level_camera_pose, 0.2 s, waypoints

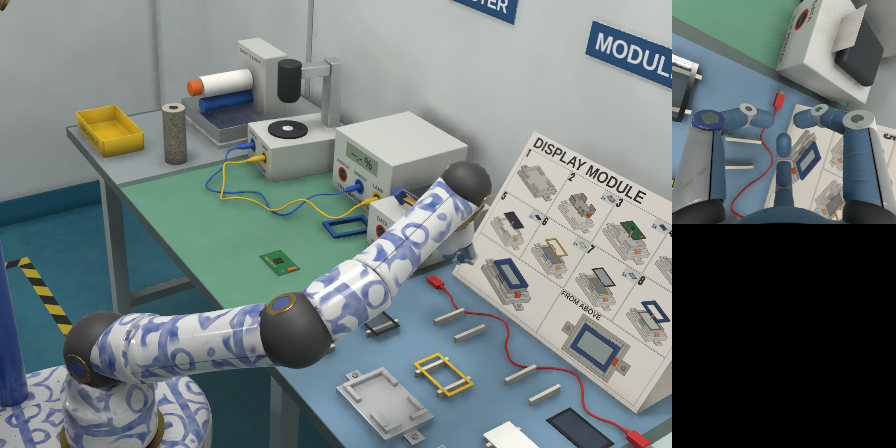R 216 738 1148, 0 81 59, 87 -29 40, 24, tips 0 -20 133, 17 10 133, -17 10 133. Base. Camera 847, 3 52 85, 100 -6 0
R554684537500581559587471540024t500500500i500500500m500500500 B500500500

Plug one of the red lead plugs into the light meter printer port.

R557691539493581558581470551025m499500500
